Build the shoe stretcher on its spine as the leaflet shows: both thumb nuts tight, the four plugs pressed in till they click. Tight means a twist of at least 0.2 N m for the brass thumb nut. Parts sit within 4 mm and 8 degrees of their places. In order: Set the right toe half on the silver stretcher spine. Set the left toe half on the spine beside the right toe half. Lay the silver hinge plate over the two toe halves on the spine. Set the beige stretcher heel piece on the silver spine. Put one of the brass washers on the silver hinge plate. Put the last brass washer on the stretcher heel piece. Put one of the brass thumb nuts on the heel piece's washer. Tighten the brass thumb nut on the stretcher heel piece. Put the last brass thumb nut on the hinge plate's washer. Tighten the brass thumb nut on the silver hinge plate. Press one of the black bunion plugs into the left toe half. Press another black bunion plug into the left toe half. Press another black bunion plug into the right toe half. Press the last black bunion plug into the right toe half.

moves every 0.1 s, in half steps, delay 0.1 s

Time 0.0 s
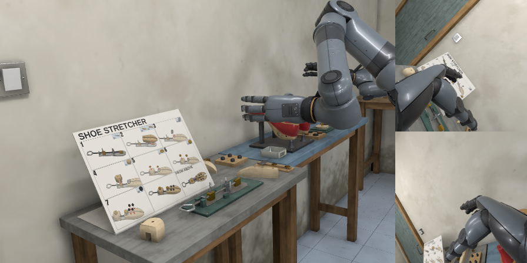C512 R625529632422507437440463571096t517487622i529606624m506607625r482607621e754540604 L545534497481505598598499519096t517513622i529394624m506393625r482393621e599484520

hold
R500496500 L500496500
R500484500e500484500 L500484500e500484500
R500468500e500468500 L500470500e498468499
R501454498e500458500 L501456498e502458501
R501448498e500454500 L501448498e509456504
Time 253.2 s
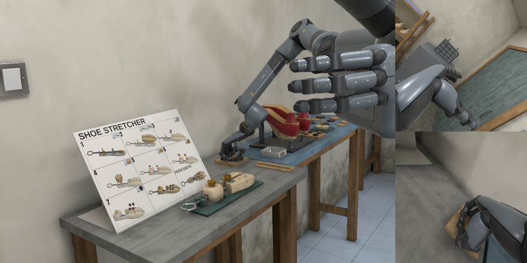C512 R531611610501600502413499549005t516530607i525558609m506544570r487540563e601490603 L536506370411505545545499589096t517513622i529394623m506393625r482393621e551456426

Rt502503499i500494497m500500497r500500497
R500498500m500500497
R500488500m500500497r500501498
R500474500m500500497r500501498
R500448500500504500500
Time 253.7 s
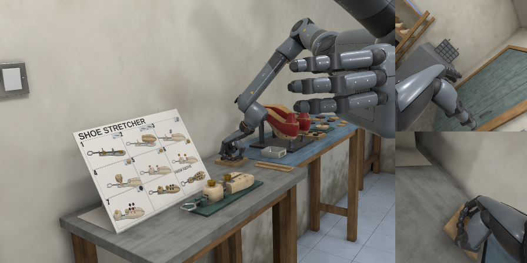C512 R531609610501600502413499549005t517529608i525558610m506544566r487541559e602489603 L536506370411505545545499589096t517513622i529394623m506393625r482393621e551456426

R497428492499510502500
R482426466497516501500m500501499r500501499e536478492
R466436437496520500500t501505498i500493496
R457462414496520498500t501506498i499492496r500501499
R458486399498520499500i499491495
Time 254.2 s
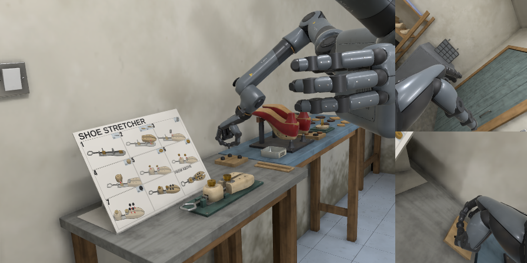C512 R526592601500600501420499560005t517529608i525558610m506545564r487542557e609484601 L536506370411505545545499589096t517513622i529394623m506393625r482393621e551456426

R469496391500520500500t501508497i499490494
R487500388500520500500
R505502387500520500500t502508497i499490494
R519506386500520500500
R524512393500520500500
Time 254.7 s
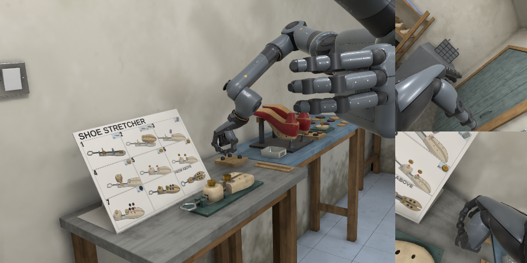C512 R522591571500600500433500574005t516530607i525557610m506545564r486543557e593491602 L536506370411505545545499589096t517513622i529394623m506393625r482393621e551456426

R523518405500518500500e416540483
R516528433501516498500
R510530461501512498500
R506520485
R502506496t502505498i499492495
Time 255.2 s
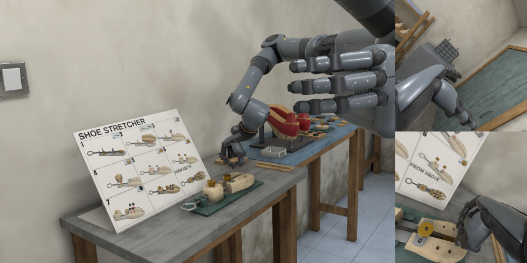C512 R526597552500600501444500583005t516530607i525557610m506545564r486543557e574501598 L536506370411505545545499589096t517513622i529394623m506393625r482393621e551456426

R500502500498500499500t502503499i500494497
hold
hold
hold
hold
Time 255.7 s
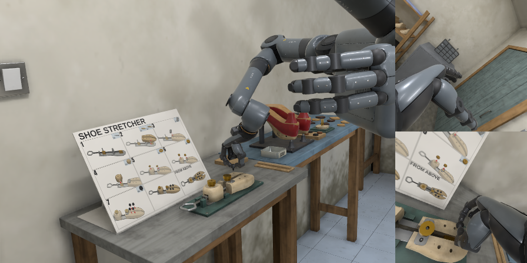C512 R526598552500600500445500583005t517529608i525557610m506545564r486543557e573502598 L536506370411505545545499589096t517513622i529394623m506393625r482393621e551456426

hold
R502502501502500501500
R500506500505500504500
R500508500505498504500
R500508500
R502510501
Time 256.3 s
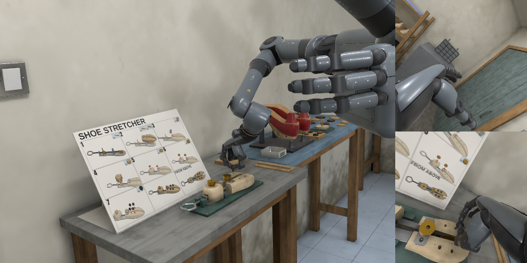C512 R526599552498600502444497583006t517529608i525557610m506545564r486543557e572503598 L536506370411505545545499589096t517513622i529394623m506393625r482393621e551456426

R502510501
R500508500
R498508499
R500506500
R500504500
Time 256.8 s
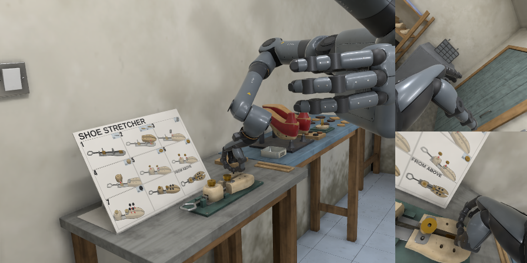C512 R526601552498600502444497583005t517529608i525557610m506545564r486543557e571505597 L536506370411505545545499589096t517513622i529394623m506393625r482393621e551456426

R500500500t501504498i499493496
Rt501505498i499492495
hold
hold
hold
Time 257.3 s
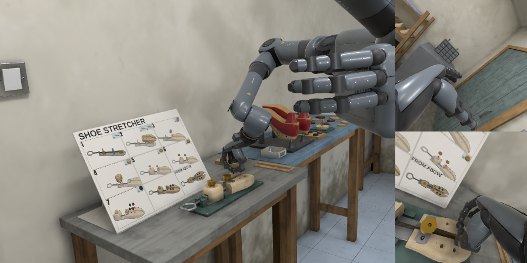C512 R526601552498600502444497583005t517529608i525557610m506545564r486543557e571505597 L536506370411505545545499589096t517513622i529394623m506393625r482393621e551456426

hold
Rt501504499i499493496
R500504500t501503499i499494497
R499510502
R499514502t501504498i499494496
R500512500t501505498i499493495
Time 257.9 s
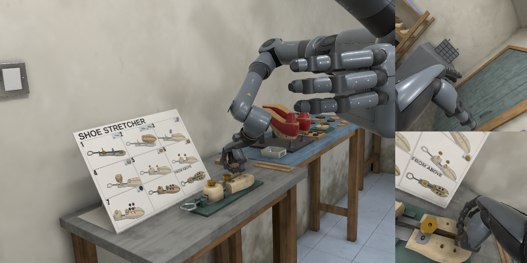C512 R526602552498600502444497583005t517529608i525557609m506545564r486543557e571505597 L536506370411505545545499589096t517513622i529394623m506393625r482393621e551456426

R502512501501502498500t501506498i499492495
R501512503t502507498i499491495
R501512503i499490495
R501514503t502508498
hold
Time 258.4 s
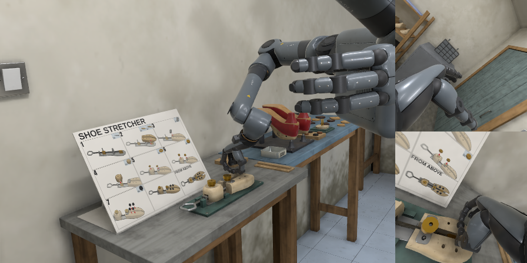C512 R526603552498600503445497583005t516530607i525558609m506545564r486543557e570506597 L536506370411505545545499589096t517513622i529394623m506393625r482393621e551456426

R502512501
R502512501i499490495
R502514501
hold
R501516503
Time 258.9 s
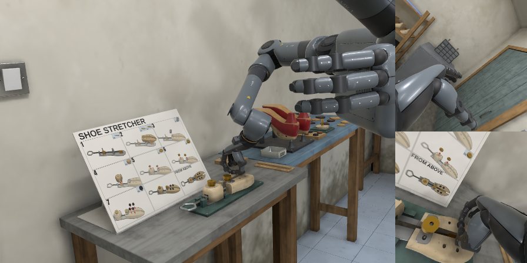C512 R526604552498600503445497583005t516530606i525558609m506545564r486543557e570507597 L536506370411505545545499589096t517513622i529394623m506393625r482393621e551456426

hold
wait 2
R501512503t501505499i499493497
R501508503t500501500i500498500
R501506503t500499500i500501500
R501500503t500498500i500502500
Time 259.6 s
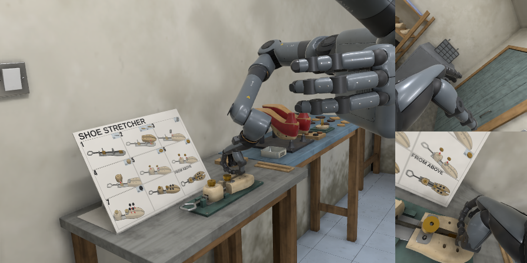C512 R526604552498600502444497583005t516530606i525558609m506545564r486543557e570507597 L536506370411505545545499589096t517513622i529394623m506393625r482393621e551456426

R501490503t500497500i500502500
R502480501t500497500i500502500
R502466501500498500500i500502500
R501460503500494500500i501504500m500499504r500499504
R496464514500492500500t501502501m500500506r500498506
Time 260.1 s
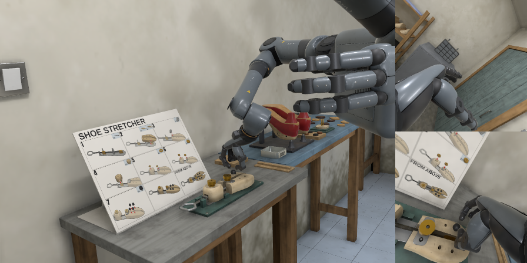C512 R526598553498600503444497582010t516526606i525561609m506545564r486543557e572504598 L536506370411505545545499589096t517513622i529394623m506393625r482393621e551456426

R493472532498490499500t501501501i500503500m500500506r500498507
R486480564498486499500t501501501i500502500m500500506r500499505
R482486592498482499500m500499505r500500504
R480492607498482499500i500501500m500499504
R480494611498482499500i500501500r500500502
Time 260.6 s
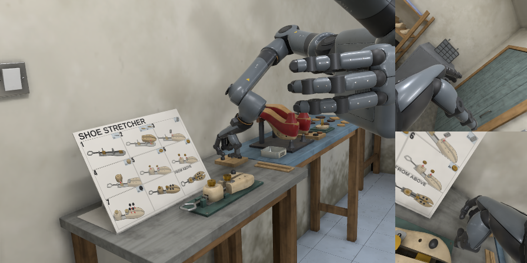C512 R523592568499600501433498575011t517527608i526565609m506544573r487540565e587494602 L536506370411505545545499589096t517513622i529394623m506393625r482393621e551456426

R484496613498480499500m500500501
R490498615498480499500t500499500m500500501
R497504614500480500500
R502508612499480502500i500501500
R505516609499480502500
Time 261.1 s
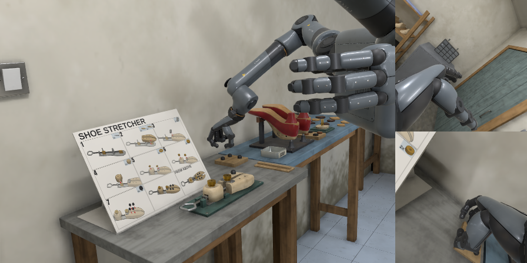C512 R520593599501600500420500561012t517527608i526566609m506544575r487540567e603486602 L536506370411505545545499589096t517513622i529394623m506393625r482393621e551456426

R507522601500482500500
R505528570500486500500
R504530541501488503500
R501520518
hold
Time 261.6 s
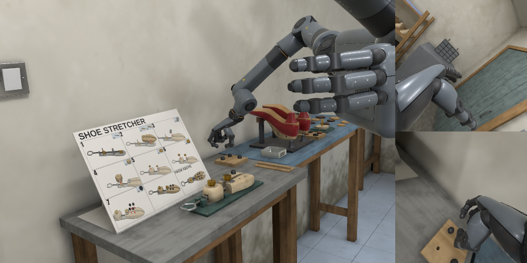C512 R521599619500600500413500549012t517526608i526567609m506544575r487540567e603487602 L536506370411505545545499589096t517513622i529394623m506393625r482393621e551456426

R501502498500500500500
hold
hold
hold
R501524498503500499500
R502548496503498497500
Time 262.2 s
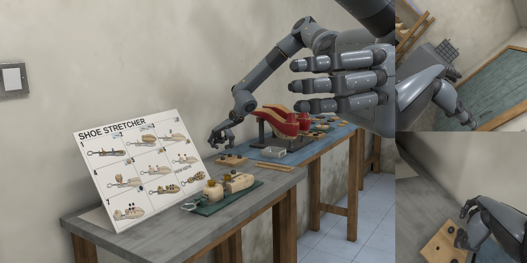C512 R521600618500600500413500549012t517526608i526567609m506544575r487540567e603488602 L536506370411505545545499589096t517513622i529394623m506393625r482393621e551456426

R502554496
R501544498501500498500
R500524500
R500506500
hold
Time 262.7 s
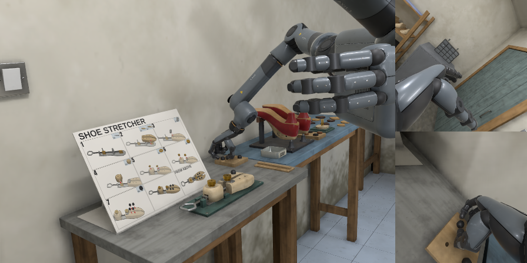C512 R521611618502600502412501548012t517526608i526567609m506544575r487540567e597494603 L536506370411505545545499589096t517513622i529394623m506393625r482393621e551456426

Rt501503500i500497500
Rt500505500i499495500
hold
Rt500503500i500495500
Ri499495500
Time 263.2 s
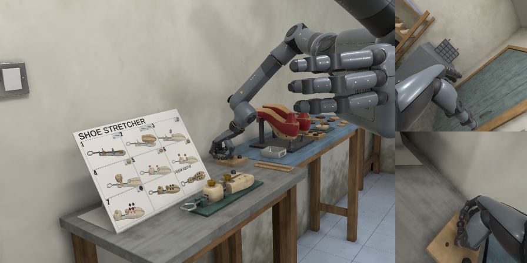C512 R521611618501600502412500548006t517530608i525563609m506544575r487540567e597494603 L536506370411505545545499589096t517513622i529394623m506393625r482393621e551456426

Rt500497500i500499500
Rt501501499i500497498m500500499r500500499
Rt501505497i499495496m500500497r500500497
Rt501508496i499493496
Rm500500497r500500497
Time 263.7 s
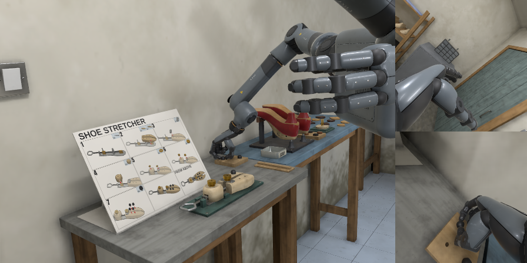C512 R522611618501600502412500548005t517530607i525560608m506544574r487540566e597494603 L536506370411505545545499589096t517513622i529394623m506393625r482393621e551456426

Rt501508497i499492496m500500497r500500497
Ri499491496m500500497r500500497
Rm500500497r500500497
Rm500500497r500500497
R500490500
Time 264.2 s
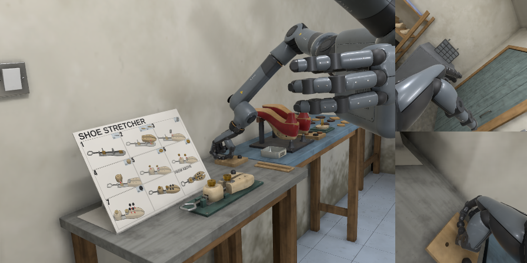C512 R522611618501600502412500548004t516531607i525559609m506544569r487540561e597494603 L536506370411505545545499589096t517513622i529394623m506393625r482393621e551456426

R500478500t502508497m500500497r500501497
R500454500500502500500
R500432496500504500500
R496426468499506502500m500501498r500501499
R491434435499508502500
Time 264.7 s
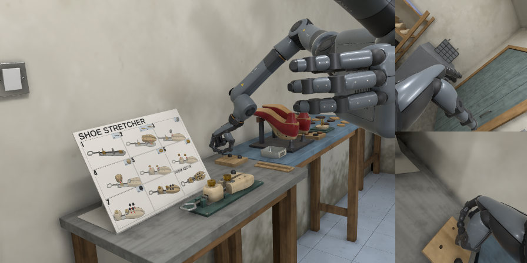C512 R521601618502600502413500549004t516531607i525559609m506544565r487541557e602489603 L536506370411505545545499589096t517513622i529394623m506393625r482393621e551456426

R487458409498508499500
R482478394498508499500
R485492389498508499500
R490498387497508501500
R499500386499508502500
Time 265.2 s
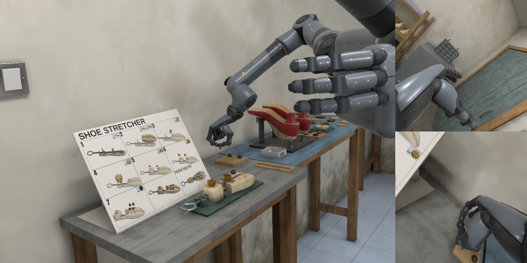C512 R518591593500600501417500556004t516531607i525559609m506545564r487542557e603486602 L536506370411505545545499589096t517513622i529394623m506393625r482393621e551456426

R505502387500508500500
R510504387500508500500e434526496
R511508387501508498500e424528494
R512512390501508498500e416538488
R518522401499508497500e417544482
